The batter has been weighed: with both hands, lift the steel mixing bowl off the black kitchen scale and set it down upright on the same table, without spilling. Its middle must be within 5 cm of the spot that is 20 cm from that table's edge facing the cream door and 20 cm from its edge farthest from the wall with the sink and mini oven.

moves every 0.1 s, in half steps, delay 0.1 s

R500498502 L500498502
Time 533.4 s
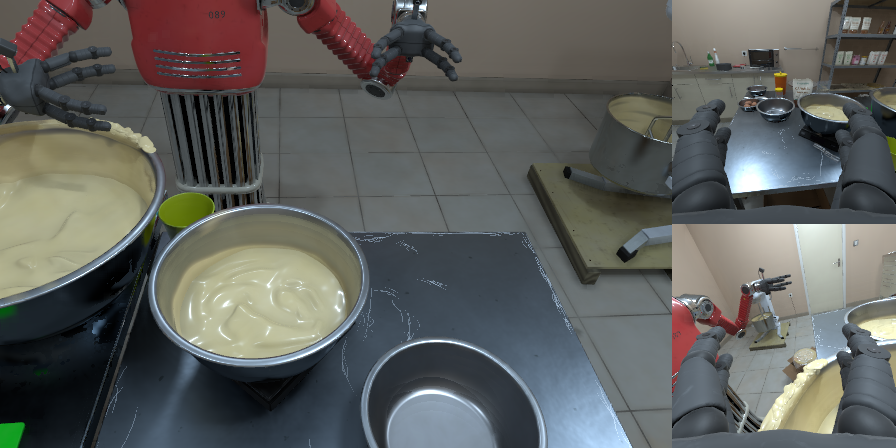C542 R401603447597507523521525405126t518426647i518574647m482574647r482426647e313641497 L538597472495507400400502505126t518574647i518426647m482426647r482574647e535654584

R504498501498502502500t500504500i500496500m500496500r500504500 L498498498t500496500i500504500m500504500r500496500
R512496502496504501500t500507500i500493500m500493500r500507500 L497498492502500500500t500493500i500508500m500508500r500492500
R524496501493510505500t500510500i500491500m500491500r500509500 L495498479504502501500t500490500i500510500m500510500r500490500
R538498499489518509500t500510500i500490500m500490500r500510500 L493498465506502503500t500490500i500510500m500510500r500490500
R549496497484522514500t500508500i500490500m500490500r500510500 L490500452506502503500t500491500i500510500m500510500r500490500
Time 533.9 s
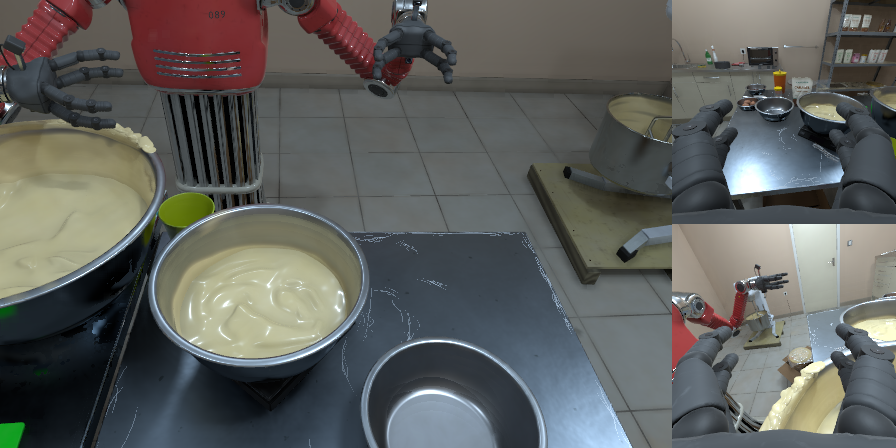C542 R406603447598512516513520403110t518437647i518563647m482563647r482437647e313641497 L537597468494509401400501506110t518563647i518437647m482437647r482563647e539652581

R557498496481526518500t500506500i500489500m500489500r500511500 L487502444508504503500t500494500i500510500m500510500r500490500
R559498494479526519500t500505500i500489500m500489500r500511500 L486504440510504503500t500495500i500511500m500511500r500489500
R559500496479526521500t500506500i500489500m500489500r500511500 L486504438510504503500t500494500i500511500m500511500r500489500
R553500493479524521500t500507500i500489500m500489500r500511500 L486506440508504503500t500493500i500511500m500511500r500489500
R550500491481522524500t500508500i500489500m500489500r500511500 L486508438508504503500t500492500i500511500m500511500r500489500
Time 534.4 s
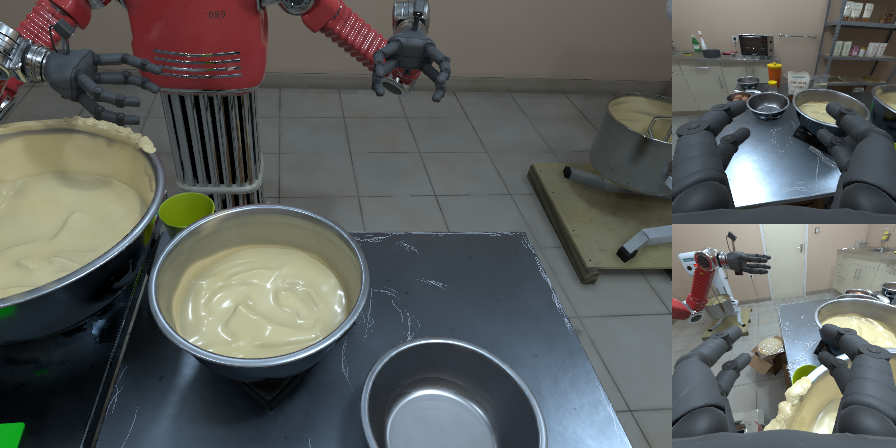C542 R421604445595529490489502401083t518448647i518547647m482547647r482453647e313635492 L533599452491517402400497509083t518552647i518453647m482453647r482547647e548644570

R548502488480520528500t500508500i500496500m500496500r500504500 L484510437510504503500t500492500i500505500m500505500r500495500
R546502486480520530500t500508500i500496500m500496500r500504500 L484510437510504501500t500492500i500505500m500505500r500495500
R542504486480516530500t500508500i500497500m500497500r500503500 L486510438508504501500t500492500
R540506485480514532500t500500499i500493499m500493499r500507499 L484510437508506501500t500500499i500507499m500507499r500493499
R535508482482512532500t500510498i500479496m500479496r500521496 L484514437510506503500t500490498i500520496m500520496r500480496
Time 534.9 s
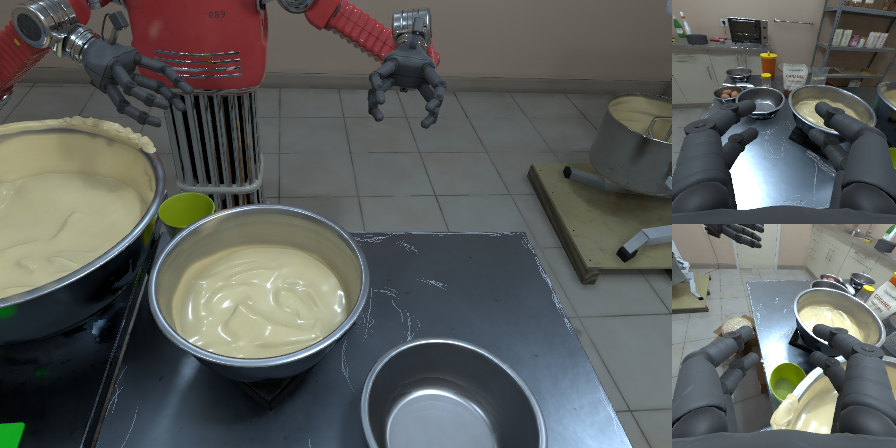C542 R433607440581549469476479405064t518459647i518538647m482538647r482462647e322624482 L529603434486525404401495513063t518541647i518462647m482462647r482538647e555633557

R533506480482510532500t500502500i500500499m500500499r500499500 L484514439510504501500t500498500i500499500m500499500r500501500
R531508480481508534500t500502501i500506501m500506501r500494501 L484514437508504501500t500498501i500494501m500494501r500506501e494488439
R531510482481504534500t500498501 L484514437508506501500t500502501e487498436
R527510479481502534500 L482516437510506501500e481502433
R523510479483500534500 L482516439510506499500
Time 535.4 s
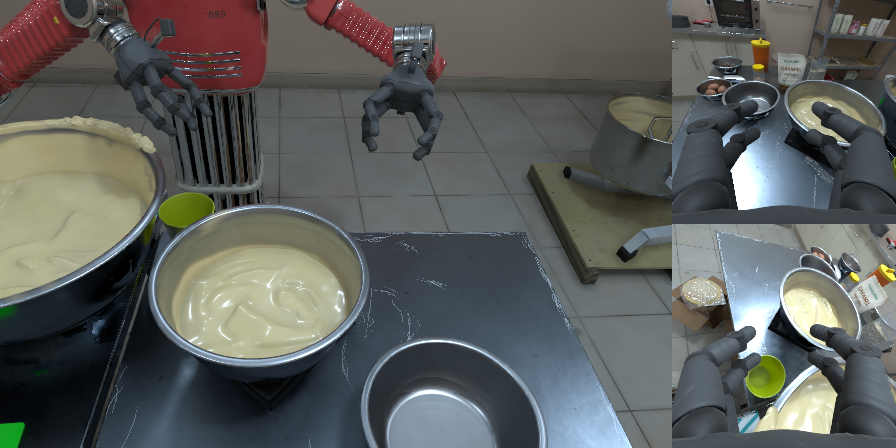C542 R441610434562564455481457412060t518461647i518538647m482538647r482462647e334613474 L526608417482533407402492516060t518538647i518462647m482462647r482538647e554629541

R521510479483498536500 L484518441508506499500
R521512479483496534500 L485518444508504499500
R519512478483494534500 L485518444508504497500
R517512478481492534500 L483516443508504497500
R515512478481490534500 L483518443510504497500
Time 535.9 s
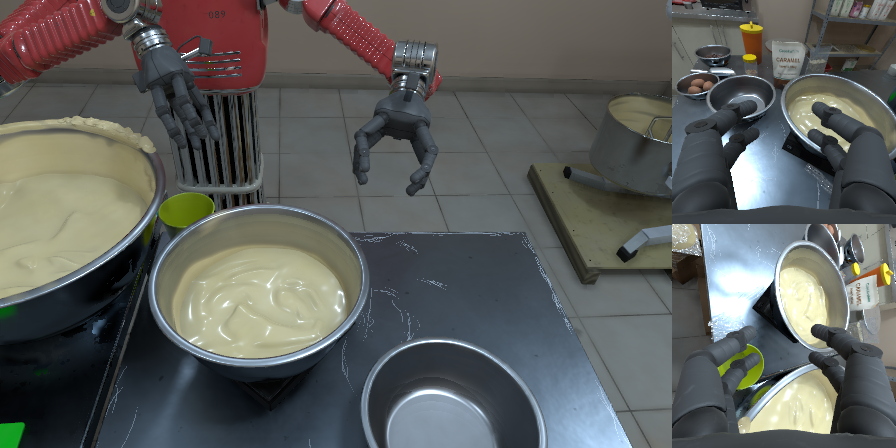C542 R445614427543572446501440420061t518461647i518538647m482538647r482462647e345603469 L522614401479541411402492520061t518538647i518462647m482462647r482538647e547629524

R515514478483490534500 L487516448510504497500
R513512478483488534500 L487516448508504497500
R513512480484486532500 L487516450508504497500
R513512482484486530500 L486516452509504495500
R511512481484486530500 L488516454509504495500
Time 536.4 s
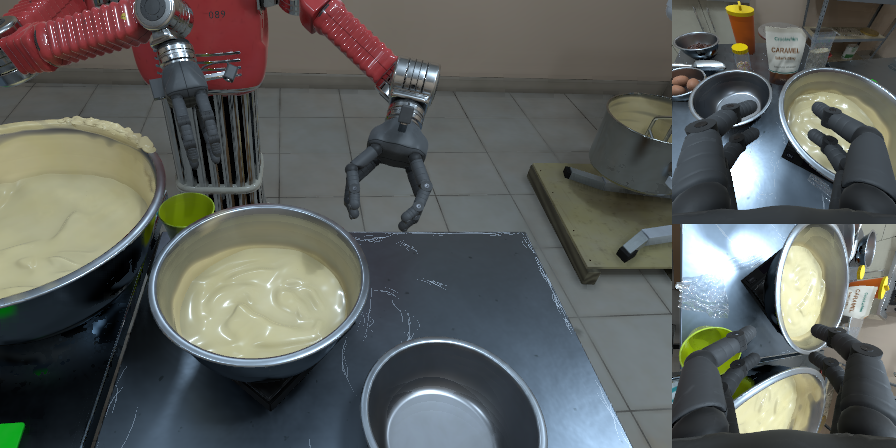C542 R449619421528574438528433432061t518461647i518538647m482538647r482462647e354597468 L518619387476550417403493523061t518538647i518462647m482462647r482538647e538626510

R511514481482484532500e527474498 L488516454509504493500
R512514484482484532500 L488514456509504493500
R510512483482484530500 L490512458509502495500
R512512485482484530500 L490512458509502495500
R512512485484484530500 L489512460509502493500
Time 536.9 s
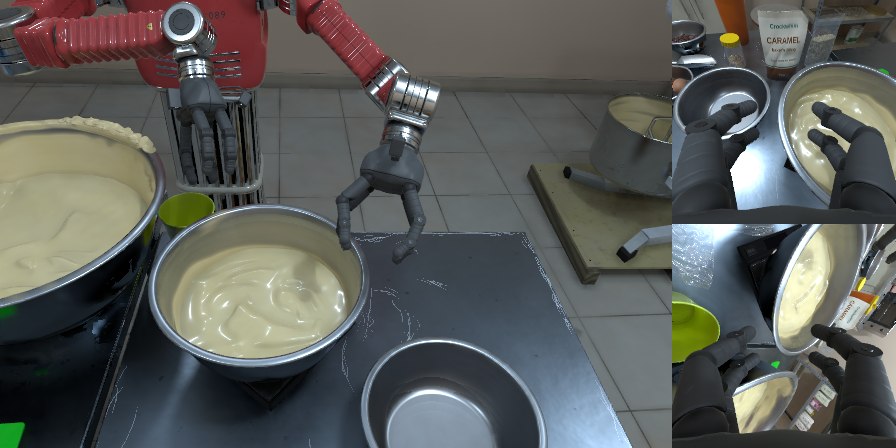C542 R451623416517569430556435449061t518461647i518538647m482538647r482462647e361592468 L516624375476558422404495526061t518538647i518462647m482462647r482538647e529619498

R514510488484484528500 L489510464509504493500
R512508489484486526500 L492508469509504495500
R511508493487488522500 L493506475507502495500
R508504497490492517500 L494502483504500497500
R506502499492496511500 L495500489503500496500
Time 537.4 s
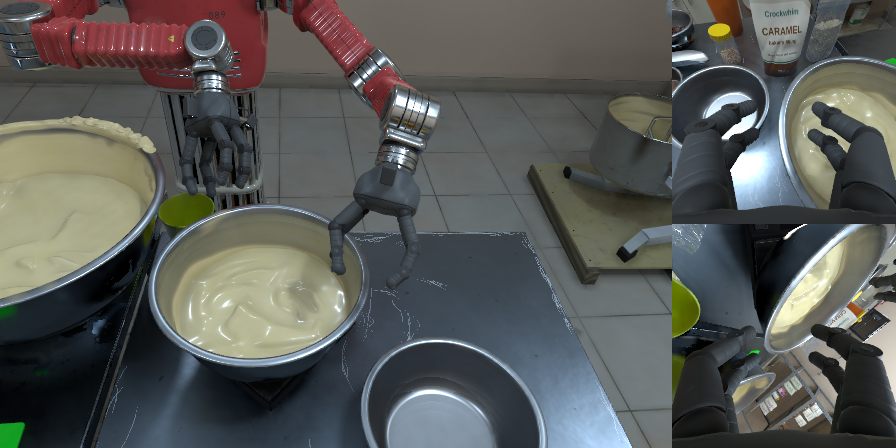C542 R454626412511563423575444465061t518461647i518538647m482538647r482462647e366590469 L513627367477564427404498529061t518538647i518462647m482462647r482538647e520611489

L499498496
hold
R500496502500498500500
hold
hold
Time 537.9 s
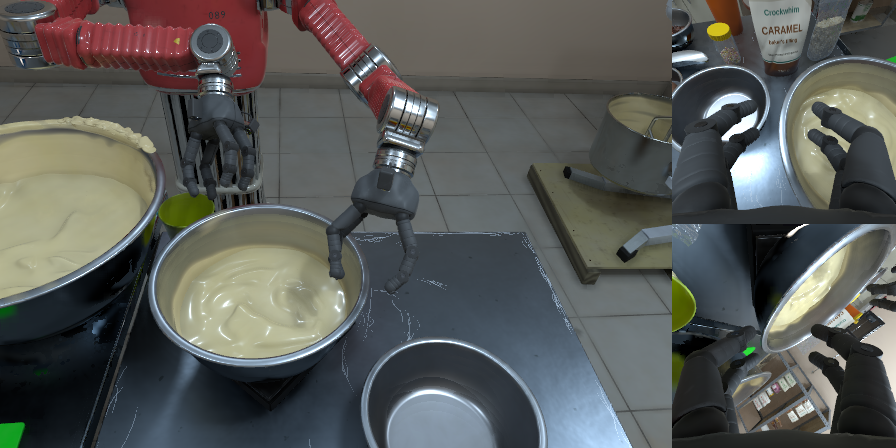C542 R455626412510562422577445467061t518461647i518538647m482538647r482462647e367589469 L513628366477565427404498529061t518538647i518462647m482462647r482538647e519610488

hold
hold
R499494504 L499494504
hold
hold
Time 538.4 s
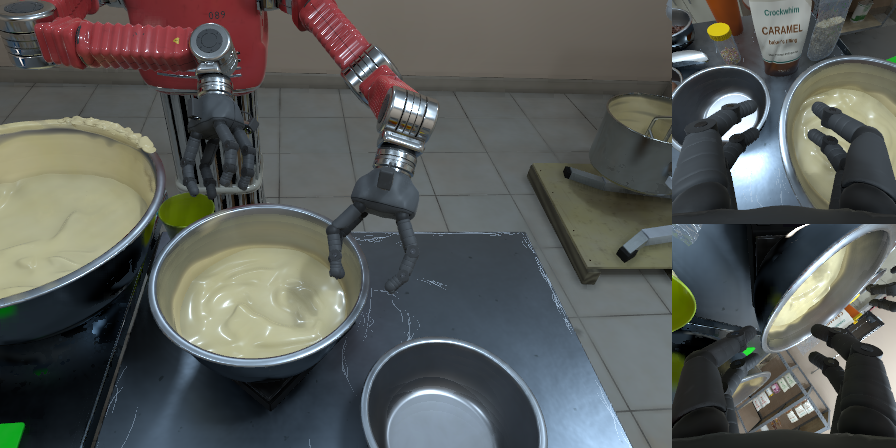C542 R455626413511562422577445467061t518461647i518538647m482538647r482462647e367589469 L513627366477565427404499529061t518538647i518462647m482462647r482538647e520610488

L500494502
hold
R500498500t500502500i500498500m500498500r500502500 L500498502t500498500i500502500m500502500r500498500
R496504497t500505500i500495500m500495500r500505500 L498506498t500495500i500505500m500505500r500495500
R491516491t500505500 L495516491t500495500
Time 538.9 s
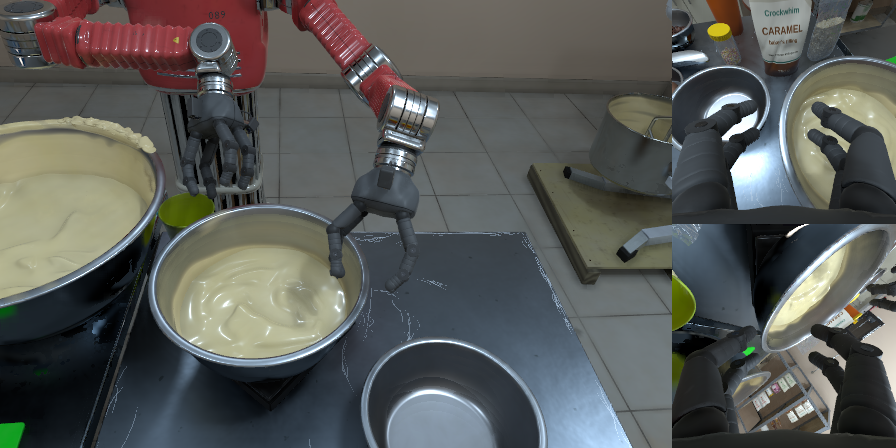C542 R454626412511562422577445467057t518463647i518537647m482537647r482463647e367590469 L513628366477565427404498529057t518536647i518464647m482464647r482536647e519610488

R484530482t500505500i500495500m500495500r500505500 L490528485t500495500i500505500m500505500r500495500
R481540473t500505500i500495500m500495500r500505500e490518499 L486542482t500495500i500505500m500505500r500495500
R482544469t500506500i500495500m500495500r500505500e492520499 L482546481t500495500i500505500m500505500r500495500
R484542470t500506500i500494500m500494500r500506500e490522501 L482546483t500494500i500505500m500505500r500495500
R485538474t500506500i500494500m500494500r500506500 L484538488t500494500i500505500m500505500r500495500
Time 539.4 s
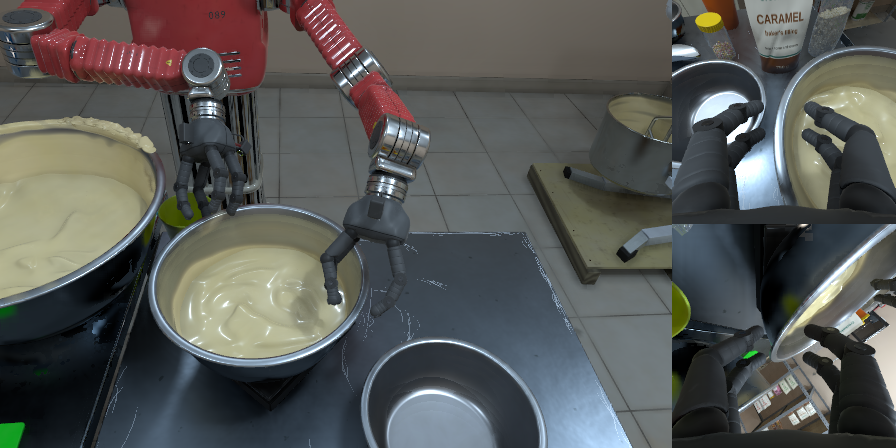C542 R450637405510562422577445467041t518472647i518529647m482529647r482471647e364595468 L510639361477565428404498529041t518528647i518471647m482471647r482529647e513611485

R491528479t500506500i500494500m500494500r500506500 L485528490t500494500i500505500m500505500r500495500
R496516487t500506500i500494500m500494500r500506500 L491516495t500494500i500505500m500505500r500495500
R499508494t500506500i500494500m500494500r500506500 L494508499t500494500i500505500m500505500r500495500
R498502498t500506500i500494500m500494500r500506500 L498502502t500494500i500505500m500505500r500495500
Rt500506500i500494500m500494500r500506500 Lt500494500i500505500m500505500r500495500
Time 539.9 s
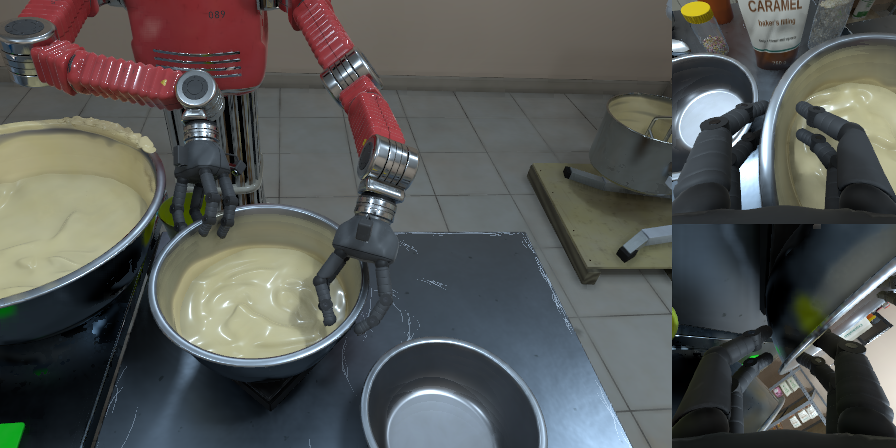C542 R449642401511562422577445467022t518482647i518520647m482520647r482480647e364598469 L507644360477565427404498529024t518518647i518478647m482478647r482522647e509611484

Rt500506500i500494500m500494500r500506500 Lt500494500i500505500m500505500r500495500
Rt500506500i500494500m500494500r500506500 Lt500494500i500505500m500505500r500495500
Rt500506500i500494500m500494500r500506500 Lt500494500i500505500m500505500r500495500
Rt500506500i500494500m500494500r500506500 Lt500494500i500505500m500505500r500495500
Rt500506500i500494500m500494500r500506500 Lt500494500i500505500m500505500r500495500
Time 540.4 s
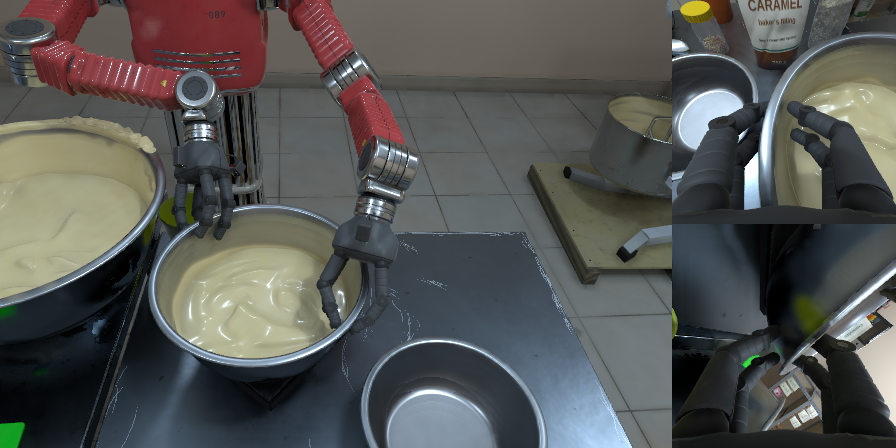C542 R449642401511562422577445467005t518491647i518512647m482512647r482489647e364598469 L507644360477565427404498529008t518510647i518486647m482486647r482514647e509611484

Ri500499499m500499499r500506499 Lt500500499i500505500m500505500r500495500
Rt500503499i500497499m500496499r500502499 Li500505500m500505500r500495500
Rt500512493i500481491m500481491r500515492 Li500506500m500506500r500494500
Rt500521487i500468482m500468482r500527483 Li500506500m500506500r500499500
R500498502t500527483i500462475m500461474r500533477 Lt500494498i500508496m500507496r500491496
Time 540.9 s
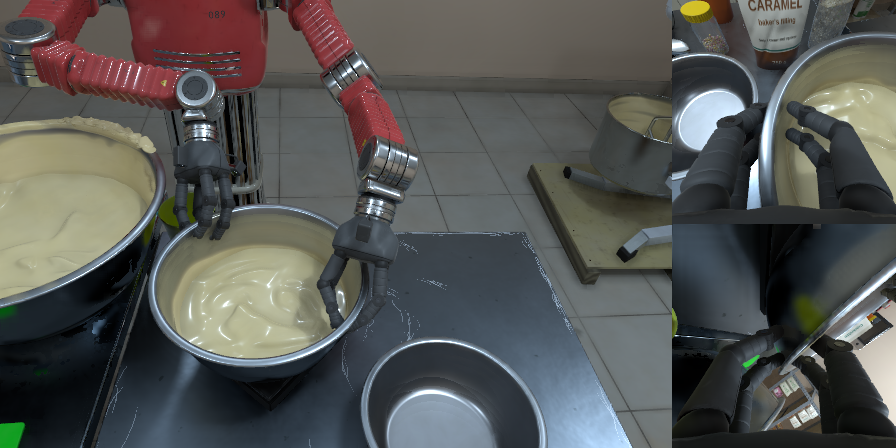C542 R449642401510562422577445467000t518494646i518510646m482510647r482495645e364598469 L508644360477565428404498529003t518510647i518491648m482493647r482510648e509611484

Rm500462474r500532478 Lt500485492i500522487m500520488r500477487
Rt500522487i500467480m500466478r500528482 Lt500476486i500532477m500531478r500465477
Rt500518490i500471484m500470482r500524486 Lt500476486i500535476m500533477r500463476
Rt500521488i500468481m500467479r500527483 Lr500465476
Rt500523486i500465478m500464476r500530480 Lr500465477
